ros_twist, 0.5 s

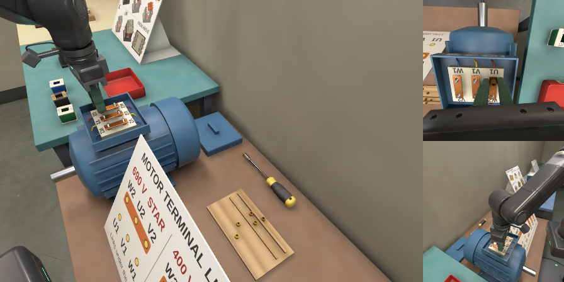R 443 271 258, 0 0 -100, 13 99 0, 16. Base. Camera 270 -278 629, 52 49 -70, 69 -72 1

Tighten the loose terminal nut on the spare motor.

twist: {linear: {x: 0.001, y: 0.000, z: 0.000}, angular: {x: 0.00, y: 0.00, z: 2.18}}
gripper: {position: 0.016}
cmd_vel: {linear: {x: 0.000, y: 0.000}, angular: {z: 0.000}}
